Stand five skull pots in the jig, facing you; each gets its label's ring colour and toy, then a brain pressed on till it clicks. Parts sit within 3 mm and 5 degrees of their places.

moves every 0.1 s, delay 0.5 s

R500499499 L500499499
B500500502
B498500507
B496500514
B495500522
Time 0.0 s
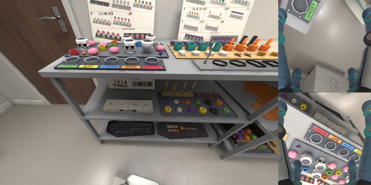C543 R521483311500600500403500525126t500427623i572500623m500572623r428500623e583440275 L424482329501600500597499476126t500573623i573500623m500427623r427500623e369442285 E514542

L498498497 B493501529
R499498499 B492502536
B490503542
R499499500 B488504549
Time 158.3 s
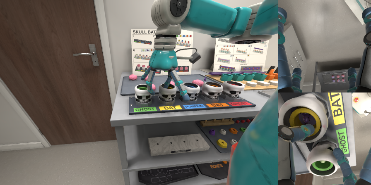C529 R513537322500600500418500442046t500470623i596500608m500530624r404500609e583489337 L372487225501600500575499566126t500573623i573500623m500427623r427500623e377447154 E459529

R505499501
R504499501
R503499501
R503499500
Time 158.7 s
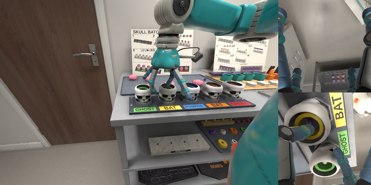C529 R515537323500600500418500442046t500470623i596500608m500530624r404500609e586487337 L372487225501600500575499566126t500573623i573500623m500427623r427500623e377447155 E459529

hold
hold
R500498500
R499496499
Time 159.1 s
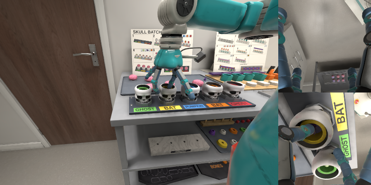C529 R518537324500600500418500442046t500470623i596500608m500530624r404500609e589486336 L372487225501600500575499566126t500573623i573500623m500427623r427500623e377447155 E459529

R499490499
R500486499
R503483502
R506482504
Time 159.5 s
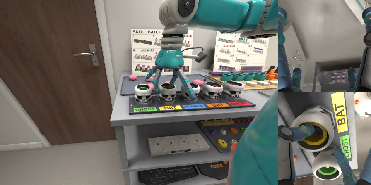C529 R518537324500600500418500442046t500471623i596500608m500530624r404500609e589485335 L372487225501600500575499566126t500573623i573500623m500427623r427500623e377447155 E459529

R507485506
R508490507
R507494506
R505497504
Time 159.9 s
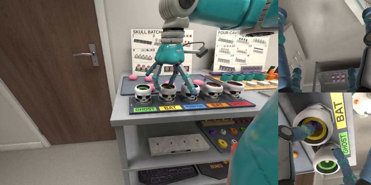C529 R518533324500600500418500442046t500471623i596500608m500530624r404500609e589484336 L372487225501600500575499566126t500573623i573500623m500427623r427500623e377447154 E459529

R503498503
hold
hold
hold
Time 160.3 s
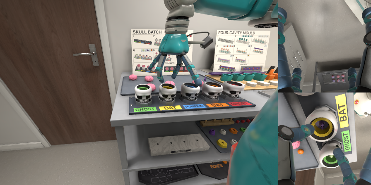C529 R521527327500600500418500442046t500471623i596500608m500530624r404500609e592478334 L372487225501600500575499566126t500573623i573500623m500427623r427500623e377447154 E459529

R507499505500503500500t500509500m500490500
R517499512500507500500t500512500m500487500
R531499522500513500500t500504500m500496499
R543499531500519500500t500502499i499500501m500496498r501500501
R550499537500522500500t500502500i500500501m500497499r499500500
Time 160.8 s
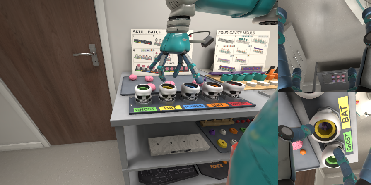C529 R522527328500600500418500442046t500471623i596500608m500530624r404500609e594476334 L372487225501600500575499566126t500573623i573500623m500427623r427500623e377447154 E459529

R552499539500523500500t500503499i499500501m500496499r501500501
R554499541500523500500i498500502m500497500
R554498542500524500500t500503500i500500499r500500499
R554498542500524500500t500501500i501500499m500500501r499500499
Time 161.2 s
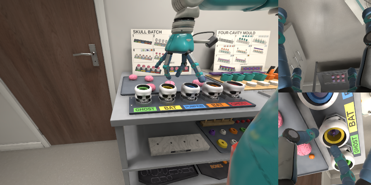C529 R529527333500600500412500452028t500480623i596500608m500521624r404500609e601469329 L372487225501600500575499566126t500573623i573500623m500427623r427500623e377447154 E459529

R554500541500523500500i501500499m500501500
R555503541500524500500i502500498m500499500
R554507541500524500500t500501500i502500498
R551519539500522499500t500501500
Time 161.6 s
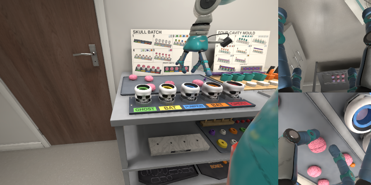C529 R552527351500600500401500484024t500481623i595500610m500518622r406500610e606442315 L372487225501600500575499566126t500573623i573500623m500427623r427500623e377447155 E459529

R547529535500520499500i502500498
R535528525501515500500i502500498m500499500
R522521516501510500500i503500497
R510509507500505499500i503500498
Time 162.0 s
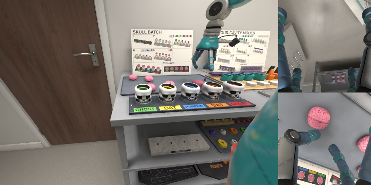C529 R576527369500600500402500521023t500482623i594500611m500518623r407500611e606440313 L372487225501600500575499566126t500573623i573500623m500427623r427500623e377447155 E459529

hold
Ri503500497r497500497
Ri502500498
hold
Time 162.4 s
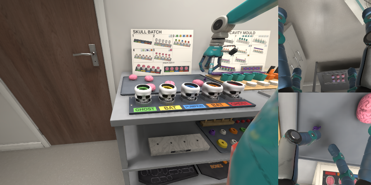C529 R595538384499600499412500548021t500483623i593500612m500517623r406500611e608455319 L372487225501600500575499566126t500573623i573500623m500427623r427500623e377447154 E459529

R500499500r498500498
R500501500
R500505500
R501510499500501500500r498500498
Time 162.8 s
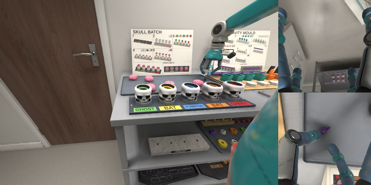C529 R598540386500600499414500552020t500483623i595500610m500516623r406500611e609459320 L372487225501600500575499566126t500573623i573500623m500427623r427500623e377447154 E459529

R501516499500502500500
R501517500
R501513500501501500500r498500498
R500507500t500504500m500496500r496500496
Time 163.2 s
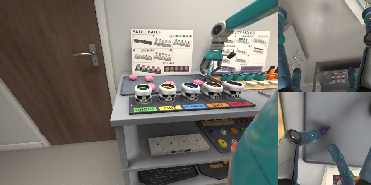C529 R598541386500600499414500552020t500483623i596500609m500516623r407500611e609459320 L372487225501600500575499566126t500573623i573500623m500427623r427500623e377447155 E459529

hold
Rm500496500
Rt500504500m500495500
Rt500504500
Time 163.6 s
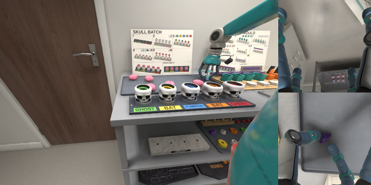C529 R598548386500600499415500553020t500483623i596500609m500516623r408500612e609463321 L372487225501600500575499566126t500573623i573500623m500427623r427500623e377447154 E459529

Rm500495500
Rt500501500m500499500
Ri499500501m500498499r497500497
R501495499r497500498
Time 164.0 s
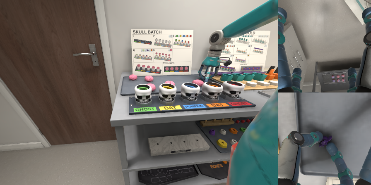C529 R598549386500600500416500554013t500487623i596500609m500513623r408500612e609465321 L372487225501600500575499566126t500573623i573500623m500427623r427500623e377447154 E459529

R501487499i498500502
R497474494500503500500m500499499r498500498
R492461485500507500500
R484457472500511500500r501500500
R477466458499517500500r501500501
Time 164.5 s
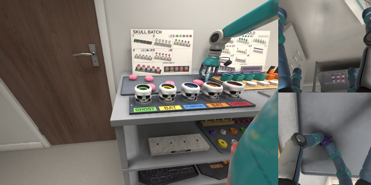C529 R598549386500600500416500554008t500489623i596500609m500510623r408500612e609464321 L372487225501600500575499566126t500573623i573500623m500427623r427500623e377447154 E459529

R472479449499521500500i501500499m500498499e487447476
R470491445500523500500
R469497444500524501500
R468499443499524501500i499500500
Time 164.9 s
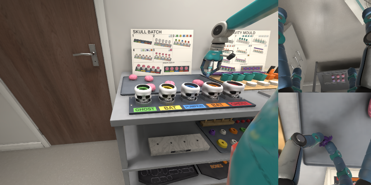C529 R596539383500600500418500558008t500489623i594500610m500510623r406500610e609454318 L372487225501600500575499566126t500573623i573500623m500427623r427500623e377447154 E459529

R469500446499523500500i499500501e486477484
R472499449499522500500i499500501e494485485
R478499459499518501500e500492488
R486499473500512501500m500499500e503497493
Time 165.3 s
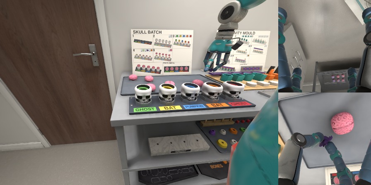C529 R585529363501600501439500579008t500489623i594500610m500510623r406500611e603431308 L372487225501600500575499566126t500573623i573500623m500427623r427500623e377447155 E459529

R492499485500506500500e504501497
R496499495499502500500e503502499
Rt500501499m500498499
hold
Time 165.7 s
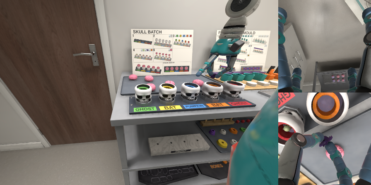C529 R571529339501600500469500595008t500489623i594500610m500510623r407500611e597420301 L372487225501600500575499566126t500573623i573500623m500427623r427500623e377447155 E459529

hold
R502500501
R502502502
R502505501
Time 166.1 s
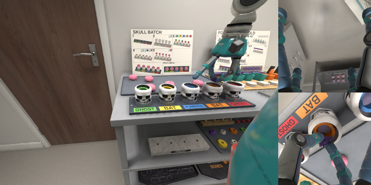C529 R567529331500600500480500598008t500489623i593500611m500511623r407500611e598419299 L372487225501600500575499566126t500573623i573500623m500427623r427500623e377447155 E459529

R501508500
R501509500
R500509500
R500506500
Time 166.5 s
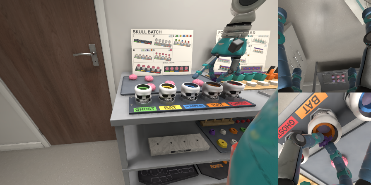C529 R567529332500600500480500598008t500489623i593500611m500510623r407500611e598419299 L372487225501600500575499566126t500573623i573500623m500427623r427500623e377447155 E459529

R500503500m500499500
hold
Rt500499500m500501500
Rt500498500m500501500
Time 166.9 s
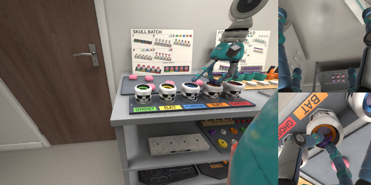C529 R567533332500600499480501598008t500489623i593500611m500510623r407500611e598422303 L372487225501600500575499566126t500573623i573500623m500427623r427500623e377447155 E459529

R501497499
R501491499m500501500
R500484499t500501500m500502500
R500479499t500501500i502500499r498500499
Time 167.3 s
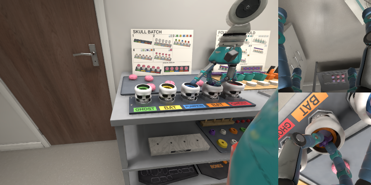C529 R567535332500600499480501598008t500489623i593500611m500510623r407500611e599423304 L372487225501600500575499566126t500573623i573500623m500427623r427500623e377447155 E459529

R501479499t500500501i502500498r498500498
R501486500i502500498r498500498e504496490
Rt500499500i502500498r498500498e504501497
Rr498500498
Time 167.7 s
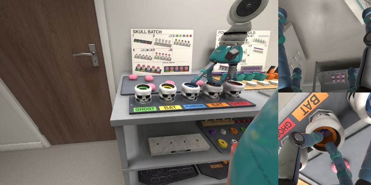C529 R567534332500600500480500598011t500487623i593500611m500511623r407500611e598422302 L372487225501600500575499566126t500573623i573500623m500427623r427500623e377447154 E459529

hold
R500499499501501500500t500496500i503500497m500504500
R500499499500505500500t500488500i503500497m500512500r498500498e503502500
R499499498500511500500t500488500m500512500e506504500
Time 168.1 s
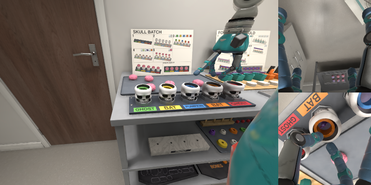C529 R567526332500600500480500598012t500488623i593500611m500513623r407500611e599419296 L372487225501600500575499566126t500573623i573500623m500427623r427500623e377447155 E459529

R497499496500521500500r498500498e506504500
R495499493500531500500m500505500r496500496e503502500
R494499492500538500500e503502499
R494500491500542500500
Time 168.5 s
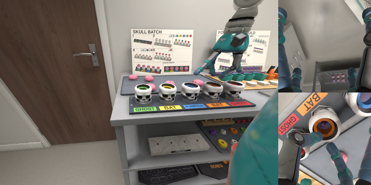C529 R567526332500600500482500598016t500485623i594500611m500514623r408500612e600419296 L372487225501600500575499566126t500573623i573500623m500427623r427500623e377447155 E459529

R495505492500541500500e494499505
R495510493500535499500
R496512495500526500500
R498512497500516500500
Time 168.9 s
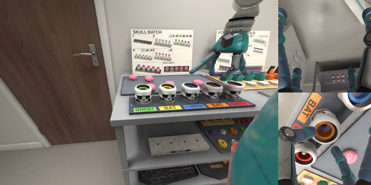C529 R566527331500600500511500599037t500475623i594500611m500525623r409500613e601420296 L372487225501600500575499566126t500573623i573500623m500427623r427500623e377447155 E459529

R499509498500508500500
R500506498
R500506499
R500507500
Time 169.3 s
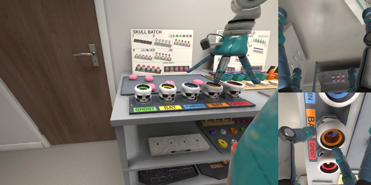C529 R564529327501600500564500577038t500475623i594500611m500526623r408500612e599420298 L372487225501600500575499566126t500573623i573500623m500427623r427500623e377447155 E459529

R500505500
R501502500
R501501498
R501500496
